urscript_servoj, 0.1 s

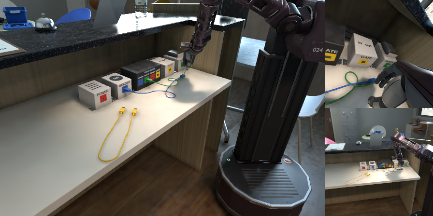R joints 156 58 84 123 43 -13 -141, -105 -506 841, -3 -7 -100, -99 -15 4, 27, tips 13 20 104, 18 59 105, 4 59 105, -11 59 102, -23 61 92. Torso joints 602. Base. Camera 1020 -667 1257, -86 4 -51, 2 100 4
servoj([2.7276, 1.0087, 1.4591, 2.1390, 0.7537, -0.2291, -2.4686])
rq_move(170)
set_thumb([0.013, 0.020, 0.104])
set_index([0.018, 0.059, 0.105])
set_middle([0.004, 0.059, 0.105])
set_ring([-0.011, 0.059, 0.102])
set_little([-0.023, 0.061, 0.092])
set_torso([0.602])
set_base([0.000, 0.000, 0.0000])

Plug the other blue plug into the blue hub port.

servoj([2.9668, 1.0225, 1.2445, 2.1990, 0.3188, -0.4169, -2.3093])
rq_move(168)
set_ring([-0.011, 0.060, 0.103])
